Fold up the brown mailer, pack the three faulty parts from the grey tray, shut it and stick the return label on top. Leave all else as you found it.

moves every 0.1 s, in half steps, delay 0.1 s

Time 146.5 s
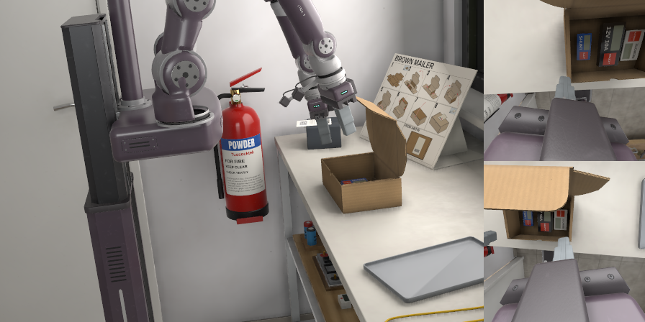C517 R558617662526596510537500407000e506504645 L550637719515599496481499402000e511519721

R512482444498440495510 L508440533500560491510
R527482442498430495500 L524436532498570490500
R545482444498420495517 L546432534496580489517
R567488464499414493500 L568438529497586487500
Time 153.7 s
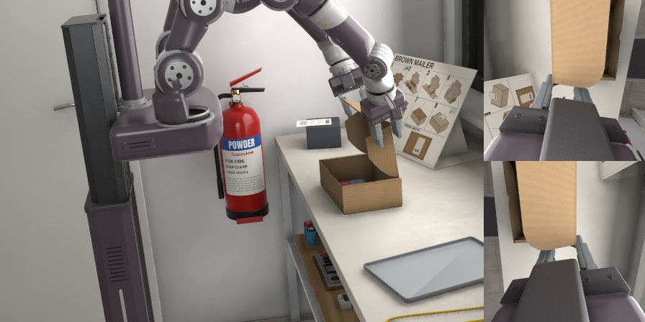C517 R580624663516591539592472529043e520525635 L573624714525591466404529505042e508524730

R447526494 L448526492
R449530495 L448530492500500500500
R452534494500500500500 L452534494
R458538495 L458538495
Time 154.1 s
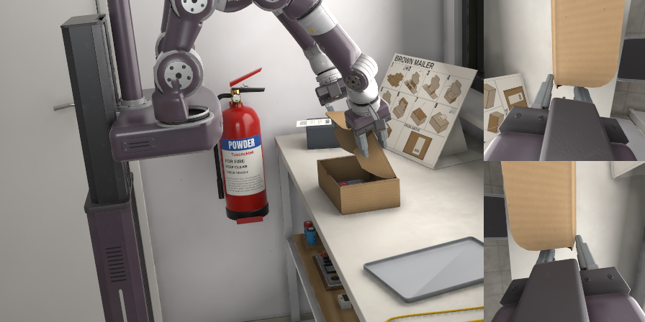C517 R570630661516591539592471528043e516524634 L563629713526591467404529505043e504524729

R465538498 L466538497500502500500
R471536499 L473536500504512497500
R477528493 L480530504505520494500
R486510466 L488518505505516494500
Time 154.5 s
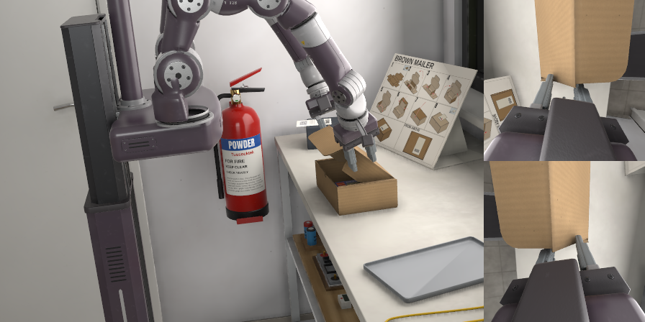C517 R563638661516591539592472528043e514528634 L557637713525591466405530511042e501528729

R487486445500502500495
R467452455504506504500 L496500498
R439424479506510510479
R425416508509514513500
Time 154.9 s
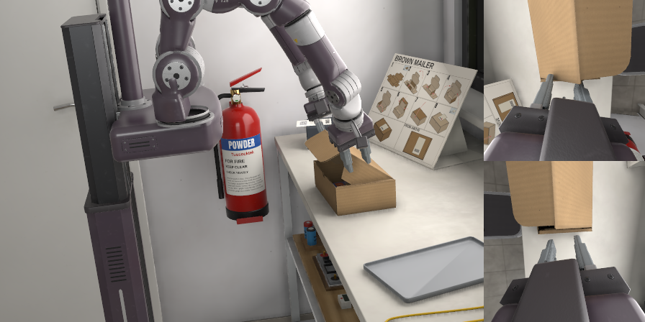C517 R558632652516590541593473525023e510525629 L556639713526591467407532516042e501530729

R421422533508514515483
R427440562508512515500
R436454584510512516500
R443466597511514514500
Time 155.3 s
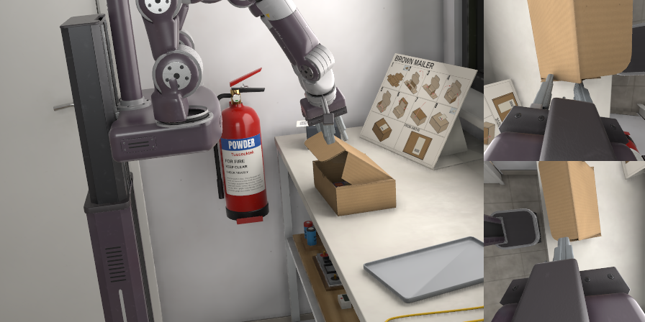C517 R543618660512589544597480514000e497512631 L556639713526591467407532516042e501530729

R449474595511512514500
R465482563506508510500
hold
hold
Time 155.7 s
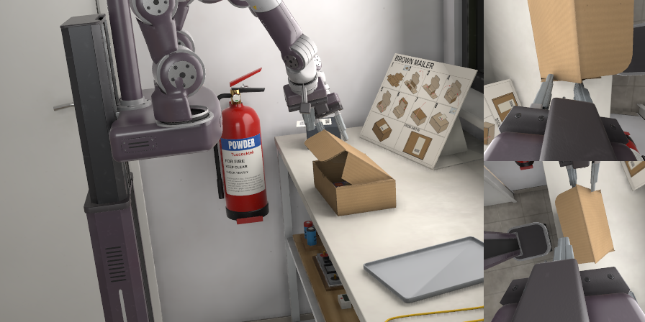C517 R534614676508588547599487506000e490508637 L556639713526591467407532516042e501530729

hold
R497498501
hold
R500506522502500496500
R505518563502502492500
